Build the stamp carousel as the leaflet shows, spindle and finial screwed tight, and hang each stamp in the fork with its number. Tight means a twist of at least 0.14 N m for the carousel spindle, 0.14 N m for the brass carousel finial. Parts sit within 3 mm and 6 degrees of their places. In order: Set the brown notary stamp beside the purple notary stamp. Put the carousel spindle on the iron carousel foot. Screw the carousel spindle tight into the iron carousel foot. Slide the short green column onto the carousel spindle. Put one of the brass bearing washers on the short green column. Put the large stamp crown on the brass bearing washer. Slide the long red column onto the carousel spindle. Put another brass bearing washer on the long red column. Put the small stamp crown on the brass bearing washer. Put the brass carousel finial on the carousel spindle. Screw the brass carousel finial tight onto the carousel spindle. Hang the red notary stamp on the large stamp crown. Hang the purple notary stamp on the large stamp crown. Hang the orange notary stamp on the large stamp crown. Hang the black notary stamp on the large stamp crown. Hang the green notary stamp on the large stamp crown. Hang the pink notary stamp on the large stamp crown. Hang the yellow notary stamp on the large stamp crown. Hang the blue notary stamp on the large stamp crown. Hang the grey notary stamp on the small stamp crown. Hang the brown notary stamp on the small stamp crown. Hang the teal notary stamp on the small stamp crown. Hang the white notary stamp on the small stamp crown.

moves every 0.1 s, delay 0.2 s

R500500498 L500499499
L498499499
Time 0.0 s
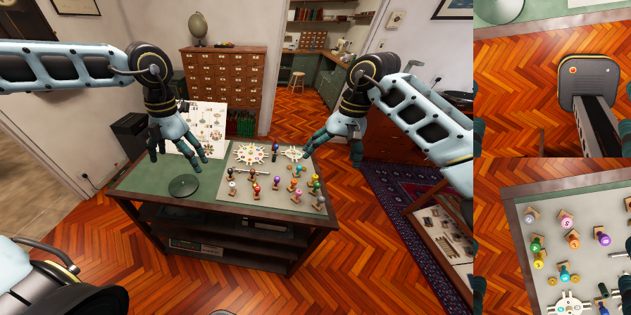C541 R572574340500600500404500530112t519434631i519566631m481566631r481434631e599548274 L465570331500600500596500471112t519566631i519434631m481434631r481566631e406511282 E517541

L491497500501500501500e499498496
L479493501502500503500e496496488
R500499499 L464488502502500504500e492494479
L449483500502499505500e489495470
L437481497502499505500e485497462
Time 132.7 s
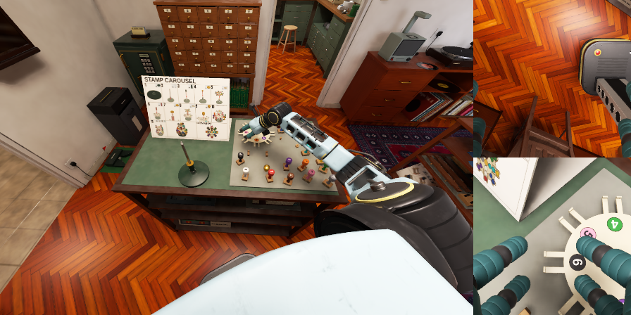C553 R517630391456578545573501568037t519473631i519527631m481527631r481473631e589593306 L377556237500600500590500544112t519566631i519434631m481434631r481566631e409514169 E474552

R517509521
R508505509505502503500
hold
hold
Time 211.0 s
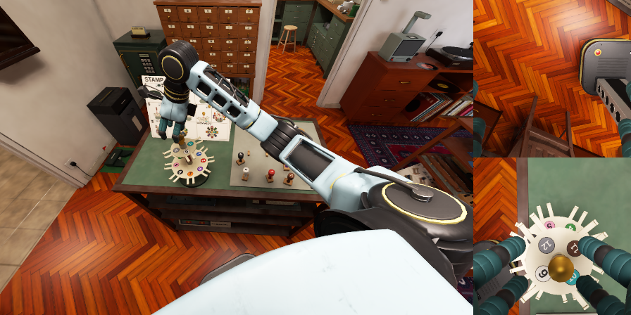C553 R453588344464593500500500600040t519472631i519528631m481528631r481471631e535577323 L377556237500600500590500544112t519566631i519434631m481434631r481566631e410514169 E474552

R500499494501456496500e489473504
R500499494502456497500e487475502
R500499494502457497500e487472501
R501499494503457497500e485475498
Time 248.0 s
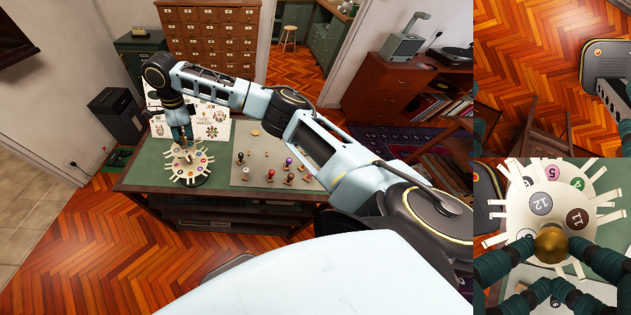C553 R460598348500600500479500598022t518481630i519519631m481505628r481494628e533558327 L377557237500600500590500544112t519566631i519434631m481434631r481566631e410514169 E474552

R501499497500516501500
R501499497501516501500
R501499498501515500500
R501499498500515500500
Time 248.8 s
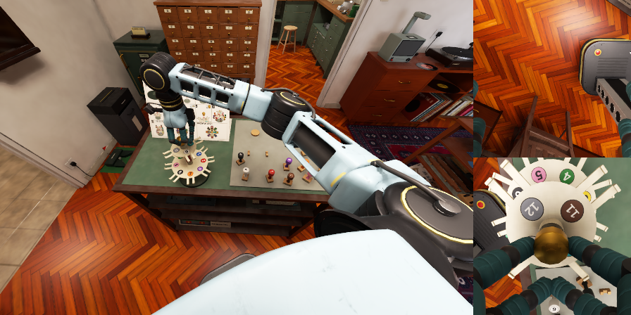C553 R460598346500600501512499599022t518481630i519518631m481505628r481494628e533559327 L377557238500600500590500544112t519566631i519434631m481434631r481566631e410514169 E474552

R500499498500516501500e500499500
R500499498500515501500
R500499498500515500500
R500499498500515500500
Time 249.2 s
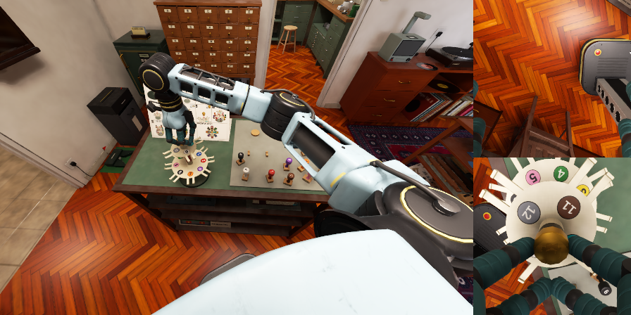C553 R460598345500600500532499595022t518481630i519519631m481505628r481494628e533560327 L377557238500600500590500544112t519566631i519434631m481434631r481566631e410514169 E474552

R500499498500516500500
R500499498500516500500
R500499498500516500500
R500499498501515500500
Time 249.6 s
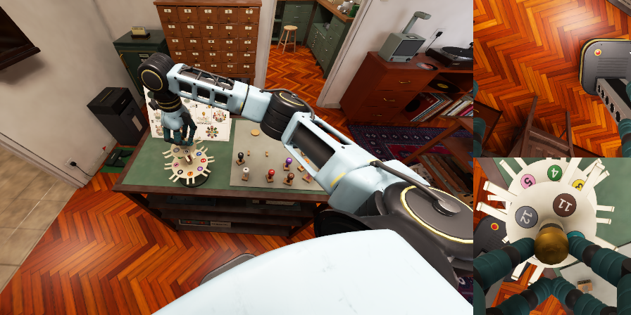C553 R460598345501600500548499588022t518481630i519519631m481505628r481494628e532560327 L377556238500600500590500544112t519566631i519434631m481434631r481566631e410514169 E474552

R500499498501512501500
R500499499500509501500
R500499500500507500500
R501499499500506500500
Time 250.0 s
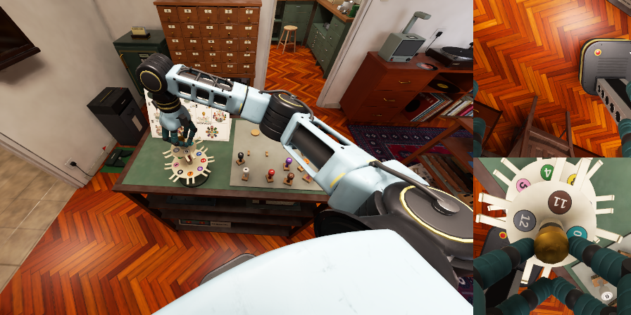C553 R459598344501600501562499579022t518481630i519519631m481505628r481494628e532560327 L377556238500600500590500544112t519566631i519434631m481434631r481566631e409514169 E474552

R501499499500505500500
R501499499500506500500
R500499499500509500500
R500499498500512500500
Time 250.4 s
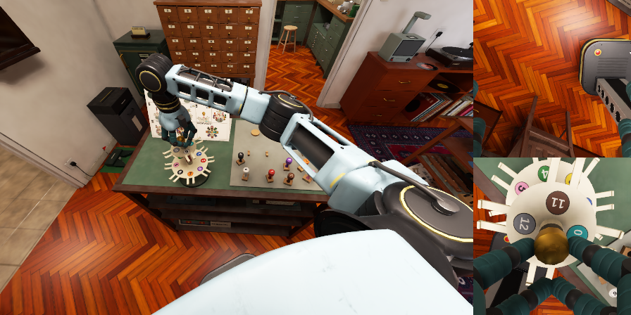C553 R459598344501600501567499574021t518481630i519519631m481505628r481494628e532560327 L377556237500600500590500544112t519566631i519434631m481434631r481566631e410514169 E474552

R500499498500511500500
R501499499500509500500t501514496i499479491
R501499499500507501500
R501499499501506501500
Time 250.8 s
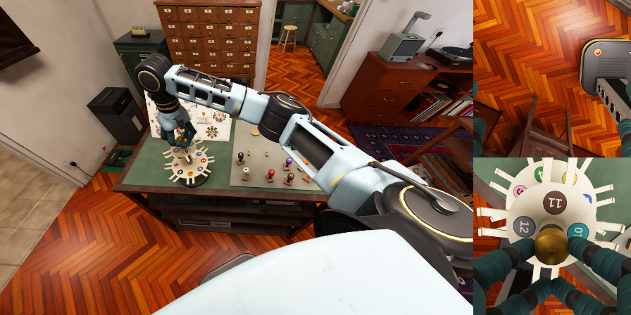C553 R459598343501600500575499566021t518481630i519519631m481505628r481494628e531561326 L377556237500600500590500544112t519566631i519434631m481434631r481566631e410514169 E474552

R501500499501506500500
R501500499500505500500t501512496i499481492m500490495r500510495
R501499499500505500500t501511496i499483493m500492496r500508496
R501499499500506500500t501510497i499484494m500493497r500507497
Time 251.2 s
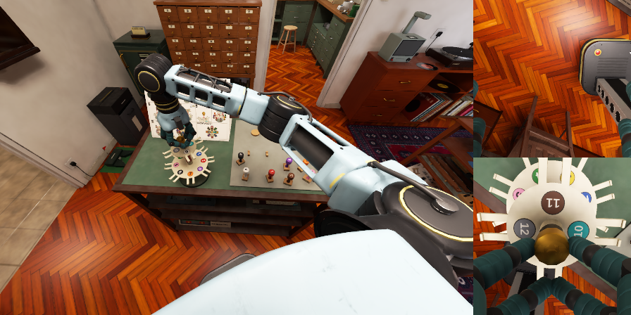C553 R458598343500600501579499561021t518481631i519519631m481505628r481494628e531561326 L377556237500600500590500544112t519566631i519434631m481434631r481566631e410514169 E474552

R501500499500506500500t501509497i499484494r500506497
R501500499500506500500i499484494
R501499498500506500500i499485494m500494497e499497500
R501499498500505500500i499485494r500506497
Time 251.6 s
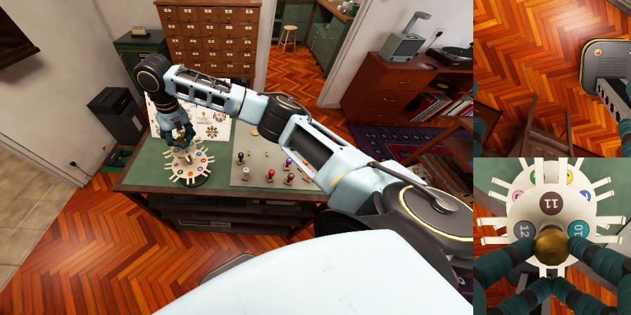C553 R458598343501600500583499556022t518481631i519519631m481505628r481494628e531561326 L377556237500600500590500544112t519566631i519434631m481434631r481566631e410514169 E474552

Ri499485494
R502499499500502500500i499485494
Ri499484494m500493497r500507497
Rt501510497i499484494
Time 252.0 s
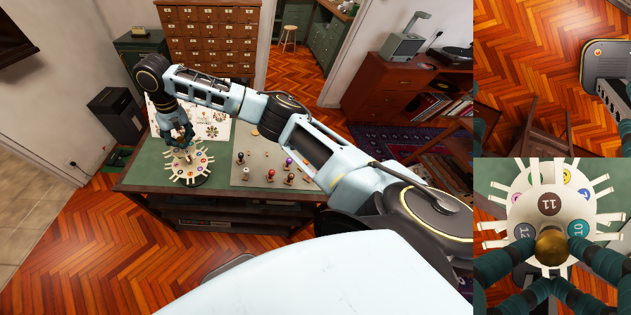C553 R458598343501600500586499551022t518481631i519519631m481505628r481493628e531560326 L377556237500600500590500544112t519566631i519434631m481434631r481566631e410514169 E474552

Ri499484494
Ri499484494
R502499498500502500500t500509497i499484494
R502499497500505501500i499485494
R502499496500508501500i499485494m500494497
R502499496500509501500i499485494
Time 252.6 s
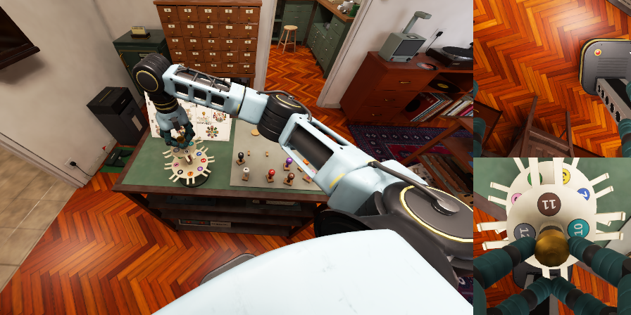C553 R458598343501600500586499550022t519481631i519519631m481505628r481493628e531560326 L377556237500600500590500544112t519566631i519434631m481434631r481566631e410514169 E474552

R502499497500510500500i499484494m500493497
R501499498500510500500t501510497i499484494m500493496
R501499498500510500500t500511497i499483494m500492496r500508496
R501499498500509500500i499483494
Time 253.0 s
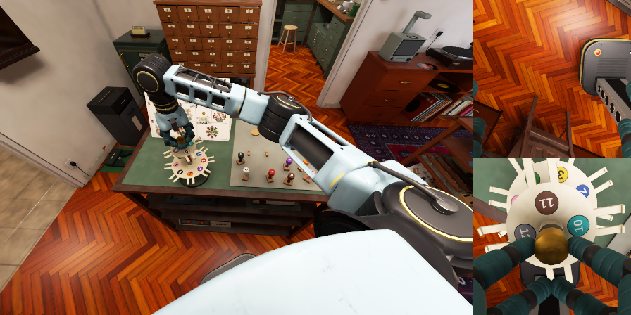C553 R458598342500600500591500542022t518481631i519519631m481505628r481493628e531561326 L377556237500600500590500544112t519566631i519434631m481434631r481566631e410514169 E474552

R500499498500509500500i499483493
R500499498500510500500i499484493
R500500498500508500500t501510497i498485494m500493497r500507497
R501500499500505500500i498485495m500494497
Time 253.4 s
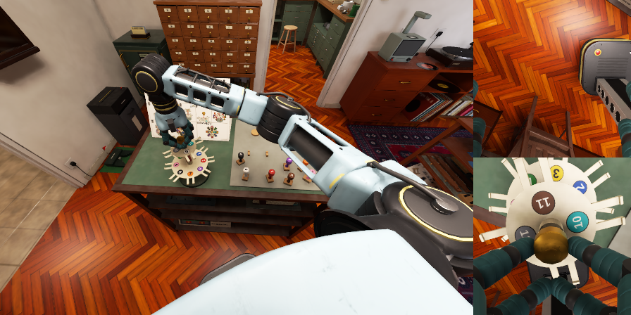C553 R458597342500600500595500532022t518481631i519519631m481505628r481493628e530561326 L377556237500600500590500544112t519566631i519434631m481434631r481566631e410514169 E474552

Ri498486495r500506497
Rt501509497i498486495
Ri498486495
Ri498486495
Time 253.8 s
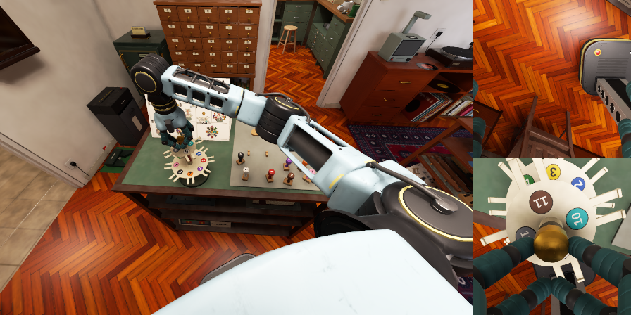C553 R457598342500600500597500525022t518481631i519519631m481505628r481493628e530561326 L377556237500600500590500544112t519566631i519434631m481434631r481566631e410514169 E474552

Rt500507498i499489497m500496498r500504498
Rt500502499i500496499m500499499r500502499
R501500501500499500500t500499500i500501500m500501500r500499500
R503500502500488500500t500497500i500503500m500503500r500497500
R505500502500473500500t500495500i500505500m500505500r500495500
R508500504500454500500t500489500i500511500m500518502r500484502
R509499505500440501500t500492500i500508500m500518502r500483502e510495504
R509499507500432501500t500497500i500504500m500516502r500485502e509493504
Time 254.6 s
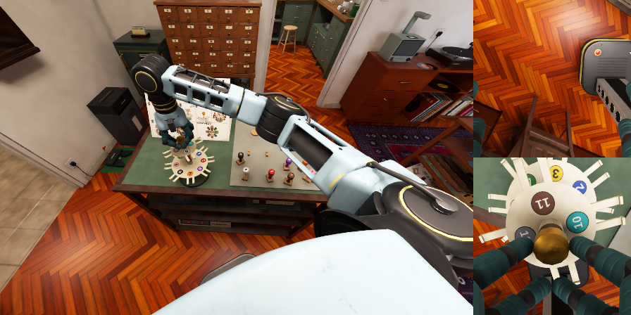C553 R457598343500600500595499532027t518478631i519521631m481507629r481491628e530561326 L377556238500600500590500544112t519566631i519434631m481434631r481566631e410514169 E474552

R508499509500429500500e505492503
R506499511500428500500e502491502
R503499511500428500500
R500499511500428500500
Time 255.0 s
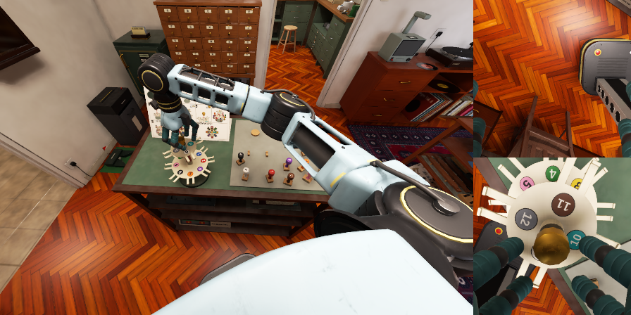C553 R460598345500600500543500591042t518471631i519529631m481525631r481474631e533559327 L377556237500600500590500544112t519566631i519434631m481434631r481566631e410514169 E474552

R498499510500428500500m500501500r500499500
R496500509500428500500
R495500508500429500500
R494499506500438501500
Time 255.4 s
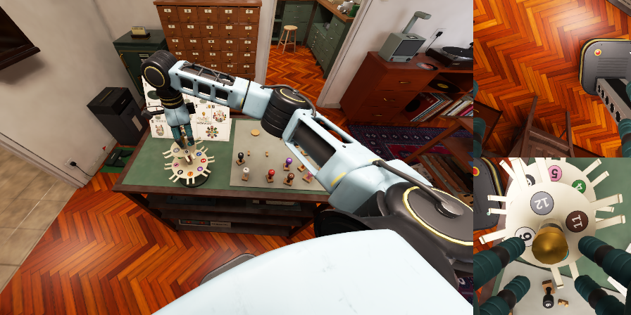C553 R460598349500600500460500592041t518471631i519528631m481527631r481473631e532557327 L377556237500600500590500544112t519566631i519434631m481434631r481566631e410514169 E474552

R495499504500450501500t500506500i500494500m500495500r500505500
R497499501500469501500t500512500i500488500m500488500r500511500
Rt500509500i500491500m500492500r500508500
Rt500507498i500489497m500489497r500511497
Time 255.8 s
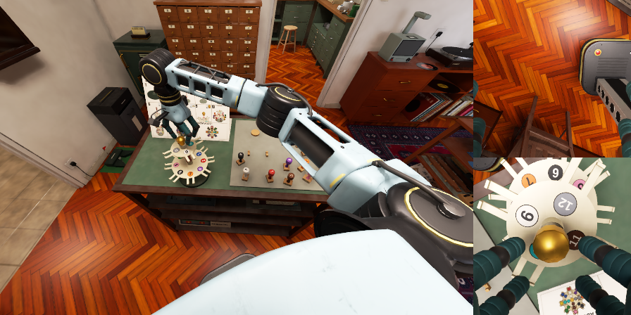C553 R458598351500600499408500539039t518472631i519528631m481527631r481473631e529556326 L377556237500600500590500544112t519566631i519434631m481434631r481566631e410514169 E474552

Rt500516493i500476489m500476490r500524490
Rt500525487i500463479m500465480r500535480
Rt500526486i500462477m500468480r500531480
Rt501527486i500461476m500476484r500524484
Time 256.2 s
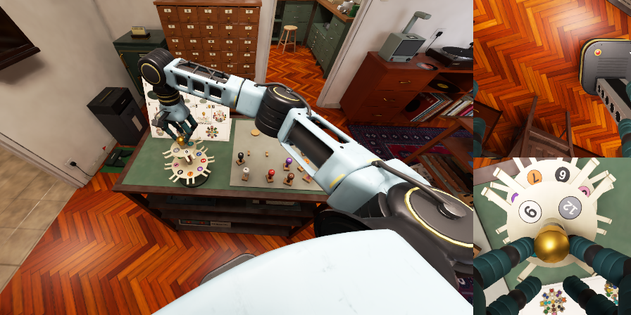C553 R457598351500600499404500527022t518481631i519519631m481513629r481486628e529556326 L377556237500600500590500544112t519566631i519434631m481434631r481566631e410514169 E474552

Rt501527487
hold
Rt500526487
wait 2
R501498499500503499500e497494499
R501498498500506499500
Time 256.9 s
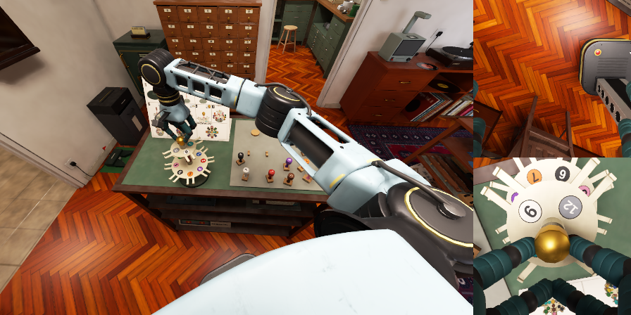C553 R457598351499600500404500527020t519482630i519519630m481505626r481495625e529556325 L377556237500600500590500544112t519566631i519434631m481434631r481566631e410514169 E474552

R501497498501508499500
R501498498500509500500
R502498498500510500500
R502498498500510500500
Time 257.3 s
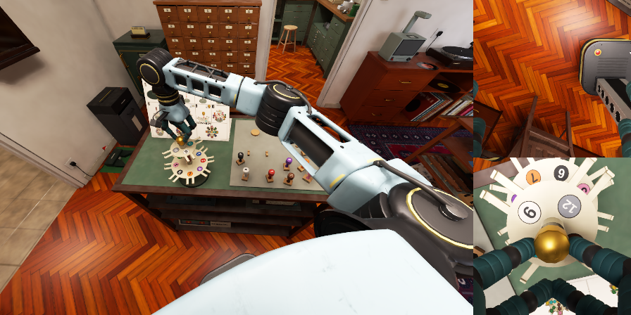C553 R457598351500600500406500533020t518482630i519518630m481505626r481495625e528554325 L377556237500600500590500544112t519566631i519434631m481434631r481566631e409514169 E474552

R501499499500497500500
hold
R500499499500495500500
hold
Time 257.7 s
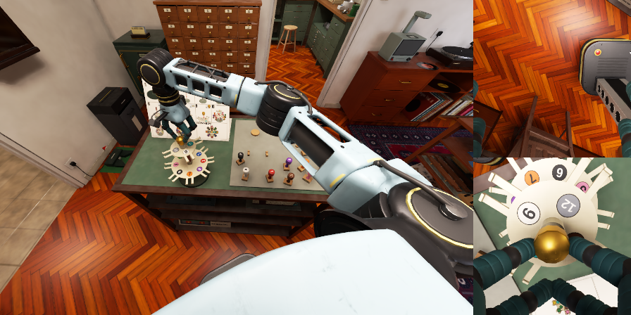C553 R457598351500600500407500537020t518482630i519518630m481505626r481495625e529554326 L377556237500600500590500544112t519566631i519434631m481434631r481566631e409514169 E474552

hold
R501499499500503500500
R501498498500507501500
R502498498500509501500
R502498498500510500500
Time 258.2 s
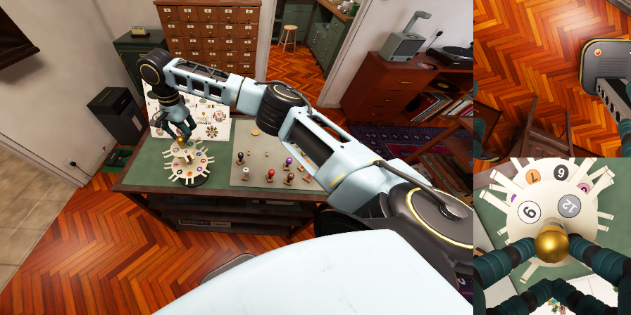C553 R457598351500600500406500535020t518482630i519518630m481505626r481495625e529554326 L377556237500600500590500544112t519566631i519434631m481434631r481566631e409514169 E474552

R501499499500500500500
hold
hold
hold
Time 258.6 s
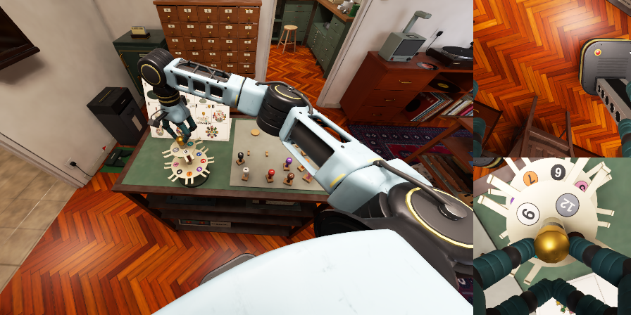C553 R458598351500600500409500542020t518482630i519518630m481505626r481495625e529555326 L377556237500600500590500544112t519566631i519434631m481434631r481566631e409514169 E474552

hold
Rt500525488i500462477m500477485r500522485
Rt500513496i500480492m500489494r500511494
Rt500499500i500501500m500501500r500499500
Rt500498500i500502500m500502500r500498500
Rt500496500i500504500m500504500r500496500
Rt501492500i500508500m500513502r500487502
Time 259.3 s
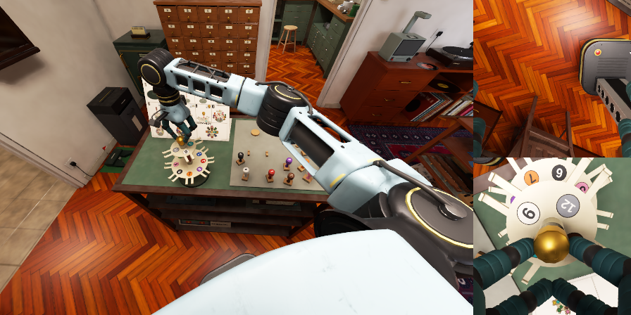C553 R457598351500600500408500539023t518480630i519520631m481506626r481494626e529555326 L377556237500600500590500544112t519566631i519434631m481434631r481566631e410514169 E474552

Rt501490500i500509500m500516504r500484504
Rt501494500i500506500m500516504r500484504
Rt500499500i500502500m500511503r500489503
Rm500507502r500493502
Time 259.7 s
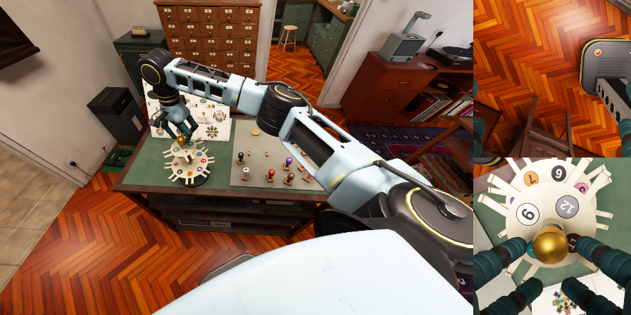C553 R457598351500600500408500539040t519471630i519527631m481518629r481482628e529555326 L377556237500600500590500544112t519566631i519434631m481434631r481566631e410514169 E474552

Rm500504501
Rt500501501
Rm500502500r500498500
Rr500499500
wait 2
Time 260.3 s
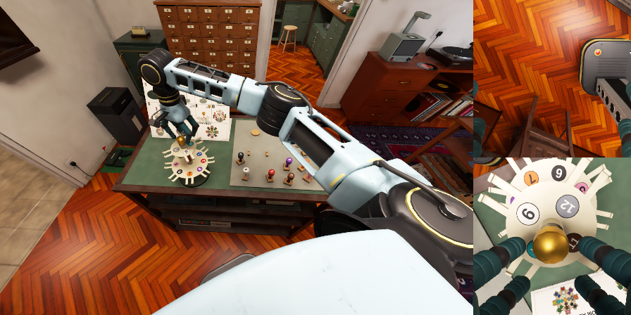C553 R458598351500600500408500539040t518472631i519528631m481528631r481472631e529555326 L377556237500600500590500544112t519566631i519434631m481434631r481566631e410514169 E474552

hold
Re496509498
Re494520495
Re491525493
Re489525491
Re489523490
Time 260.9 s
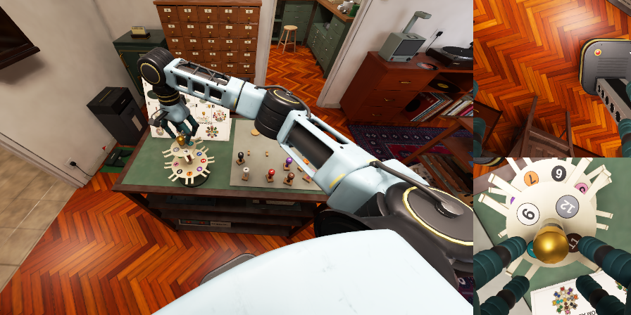C553 R457597351500600500408500539039t518472631i519528631m481528631r481472631e529557326 L377556237500600500590500544112t519566631i519434631m481434631r481566631e410514169 E474552

hold
hold
hold
hold
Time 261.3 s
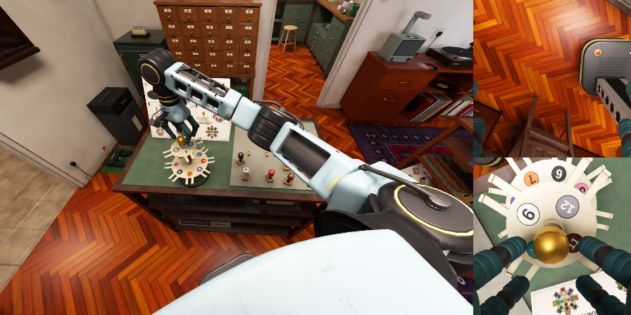C553 R458598351500600500408500539039t519472631i519528631m481528631r481472631e526565323 L377556237500600500590500544112t519566631i519434631m481434631r481566631e410514169 E474552

R502490499
R503481500t500501499m500499500r500501500e501485503
R511478507498504501500t500505499i500494499m500494499r500506499e507484506
R523484514494508503500t500501500i500500501m500499500r500500501e517489510
R540497522490515506500t500503499i500495499m500495499r500505499
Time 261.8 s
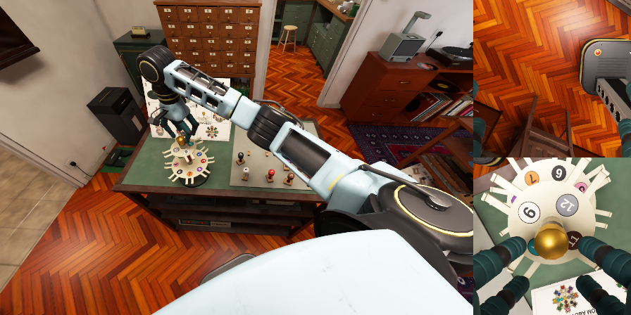C553 R458595351500600500408500539039t519473631i519528631m481528631r481472631e525564323 L377556237500600500590500544112t519566631i519434631m481434631r481566631e410514169 E474552

R554510524486521509500t500498501i500501501m500501501r500499501
R562519515484525511500t500499500m500501500r500499500
R563523501483527512500
R562524489484527514500m500501500
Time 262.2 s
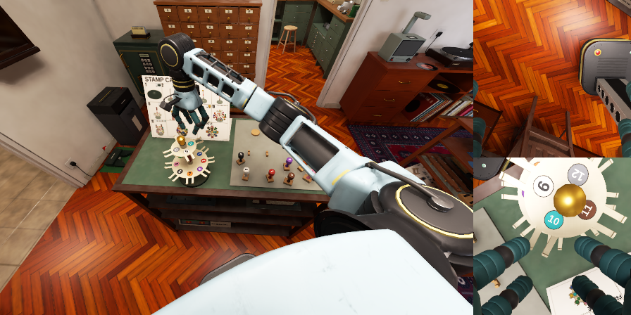C553 R468593357493599491415499553033t519475630i519525630m481524631r481476631e536564327 L377556237500600500590500544112t519566631i519434631m481434631r481566631e410514169 E474552

R562524483485527515500
R562524480487527516500
R563525479487527517500
R563525478489527518500
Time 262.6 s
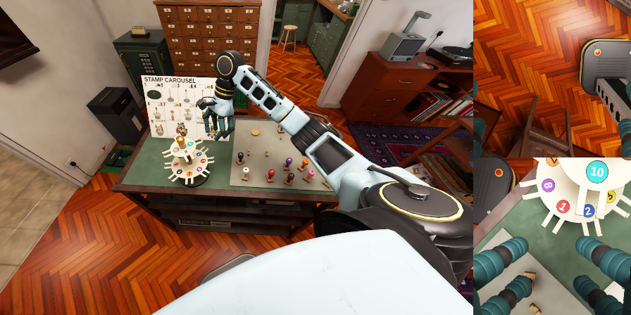C553 R488601356472594479436498577036t518474631i519526631m481526631r481474631e560579325 L377556237500600500590500544112t519566631i519434631m481434631r481566631e409514169 E474552

R563525478490527519500
R560524478492526519500
R557522478494524518500e562503424
R555522478496524518500e541514414
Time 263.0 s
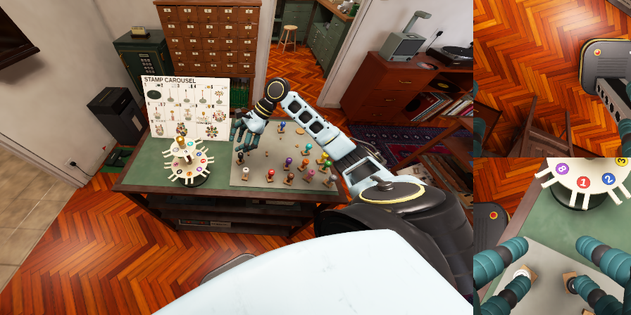C553 R509609349446582481465498594036t518474631i519526631m481526631r481474631e590589308 L377556237500600500590500544112t519566631i519434631m481434631r481566631e409514169 E474552

R558524478497525519500
R554526481498523516500
R544527485499518512500
R528521490500511506500
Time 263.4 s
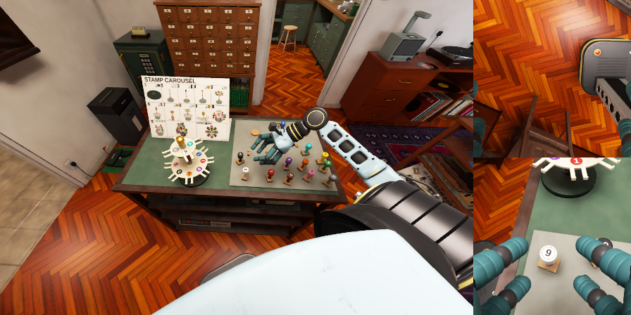C553 R527616342425566495493499600036t518474631i519526631m481526631r481474631e607593280 L377556238500600500590500544112t519566631i519434631m481434631r481566631e409514170 E474552

R514513495500506503500
hold
hold
hold
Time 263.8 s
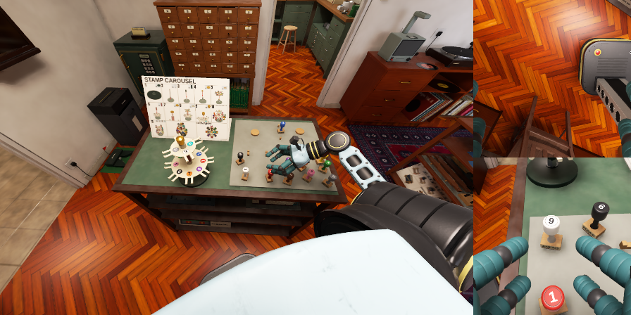C553 R538623339418557508510500600036t518474631i519526631m481526631r481474631e606598262 L377556238500600500590500544112t519566631i519434631m481434631r481566631e409514170 E474552

hold
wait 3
R499500500
hold
hold
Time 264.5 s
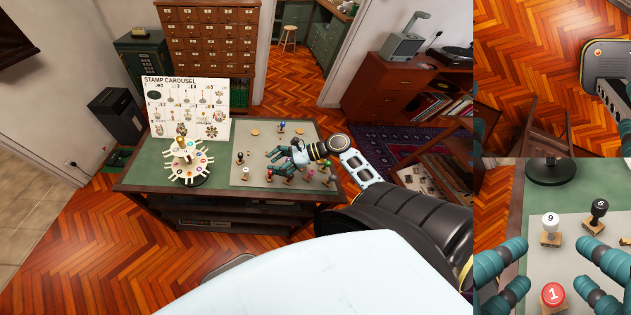C553 R538624339419557509511500599036t518474631i519526631m481526631r481474631e606598261 L377556238500600500590500544112t519566631i519434631m481434631r481566631e409514170 E474552

hold
R501507499
R502515499
R502521499
R501523500
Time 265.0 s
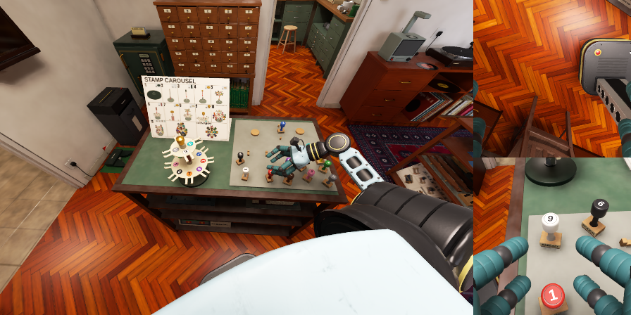C553 R538624339419557509510500599036t518474631i519526631m481526631r481474631e606598261 L377556238500600500590500544112t519566631i519434631m481434631r481566631e409514170 E474552

R501521500
R501517499
R501510499
R500505499
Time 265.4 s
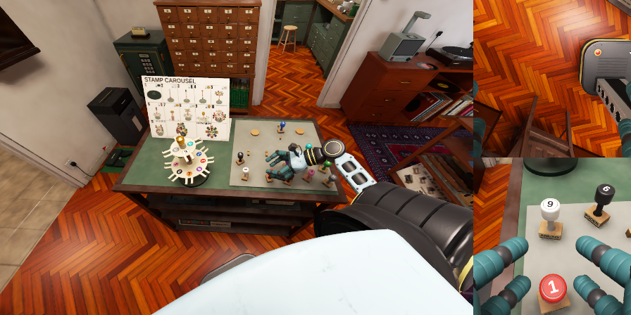C553 R538632339418557509511500599036t518474631i519526631m481526631r481474631e604599261 L377556238500600500590500544112t519566631i519434631m481434631r481566631e409514170 E474552

hold
Rt500505500i500494500m500494500r500506500
Rt500510500m500490500r500510500
Rt500504500m500495500r500505500
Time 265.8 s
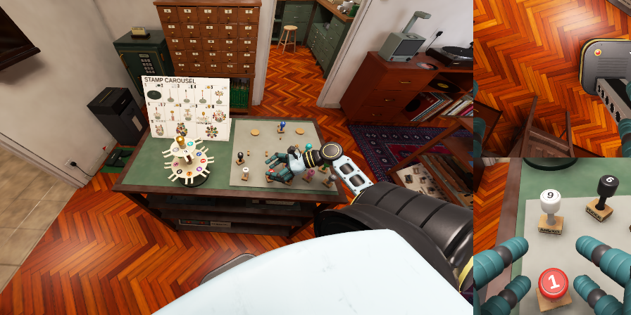C553 R538634339418557509510500599036t518474631i519526631m481526631r481474631e604600260 L377556238500600500590500544112t519566631i519434631m481434631r481566631e409514170 E474552

Rt500505500i500494500m500495500r500505500
Rt500501500i500498500m500499500r500502500
Rt500504499i500494498m500493498r500507498
Rt500506498i500490496m500489496r500511496
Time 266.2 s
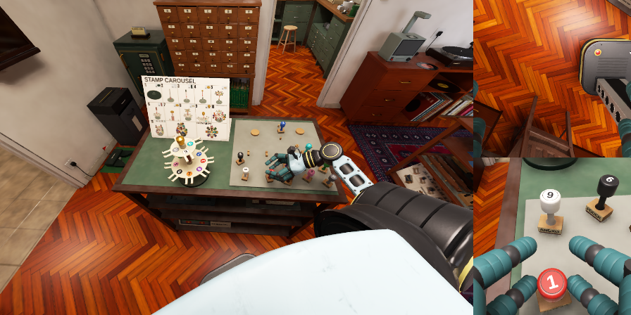C553 R538634339419557509511500599024t518480631i519520631m481520631r481480631e604600260 L377556238500600500590500544112t519566631i519434631m481434631r481566631e409514170 E474552

Rt500506498m500488496r500512496
Rr500511496
hold
hold
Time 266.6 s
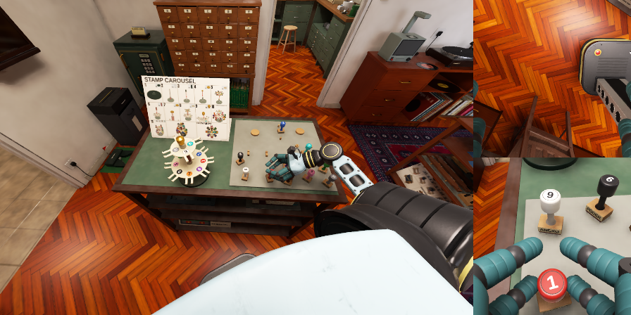C553 R538634339419557509511500599012t519485630i519514629m481519631r481482631e604600260 L377556238500600500590500544112t519566631i519434631m481434631r481566631e409514170 E474552

hold
R501490500
R501479500
R500465500
R496457501
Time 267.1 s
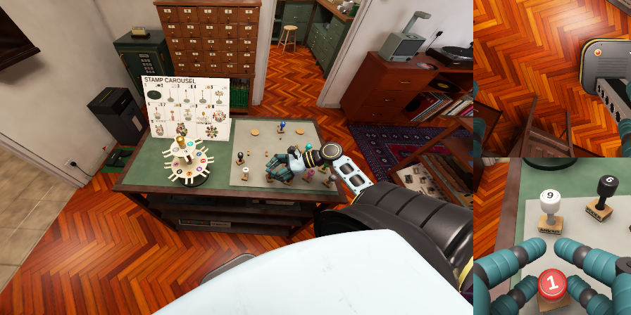C553 R538634339419557509511500599005t519488629i519509627m481518631r481482631e604600260 L377556238500600500590500544112t519566631i519434631m481434631r481566631e409514170 E474552

R482459511
R465467522
R448476530
R438482532
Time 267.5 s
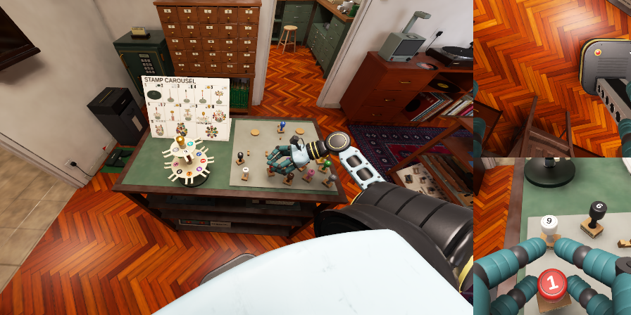C553 R537621340419558509511500599005t519488629i519509627m481518631r481482631e606598263 L377556238500600500590500544112t519566631i519434631m481434631r481566631e409514170 E474552

R432485528
R431488523
R436496514
R443505506
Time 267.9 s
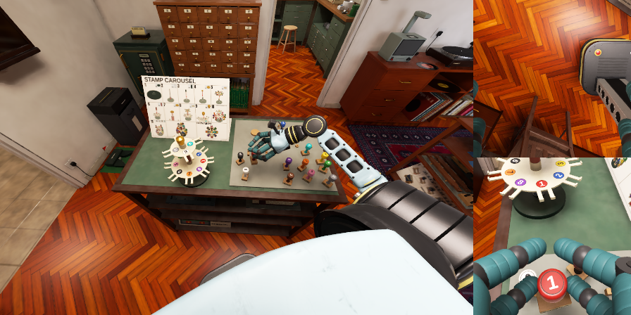C553 R517614350419558508510501600005t519488629i519509627m481518631r481482631e603597283 L377556238500600500590500544112t519566631i519434631m481434631r481566631e409514169 E474552

R450516498
R455523494
R461526493
R467524494501500500500
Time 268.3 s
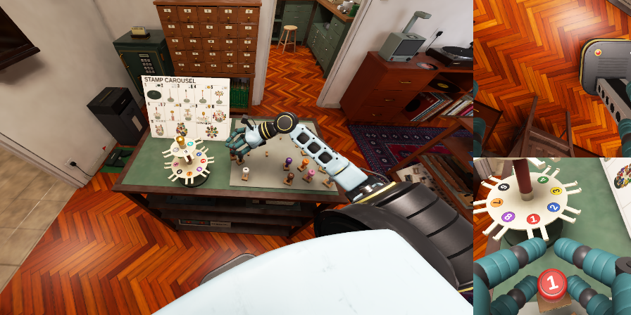C553 R497615354419558508510500599005t519488629i519509627m481518631r481482631e593600294 L377556238500600500590500544112t519566631i519434631m481434631r481566631e409514169 E474552

R479516495
hold
R497502498
hold
